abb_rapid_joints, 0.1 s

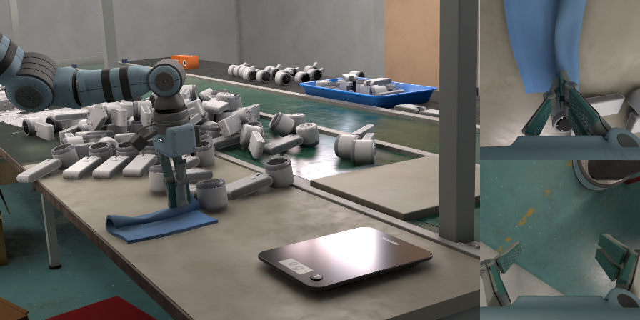R joints 31 24 83 23 -115 -3, 430 -354 865, 0 0 -100, 0 100 0, 120. L joints 25 35 65 28 -93 35, 396 472 789, 0 7 -100, -76 65 5, 0. Torso joints 363. Camera 908 -738 1163, -30 93 -23, 95 29 -6
T_ROB_R: MoveAbsJ [31.3,24.1,83.3,22.8,-115.1,-3.0], vmax, fine, tool0;
T_ROB_R: g_MoveTo 119.9;
T_ROB_L: MoveAbsJ [25.1,35.4,64.8,27.8,-92.8,34.8], vmax, fine, tool0;
T_ROB_L: g_MoveTo 0.0;
Set_torso [363.2];

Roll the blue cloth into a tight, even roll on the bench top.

T_ROB_R: MoveAbsJ [31.3,24.1,83.4,22.7,-115.2,-3.0], vmax, fine, tool0;
T_ROB_R: g_MoveTo 120.0;
T_ROB_L: MoveAbsJ [25.5,34.8,64.6,26.0,-93.7,34.8], vmax, fine, tool0;
T_ROB_L: g_MoveTo 0.3;
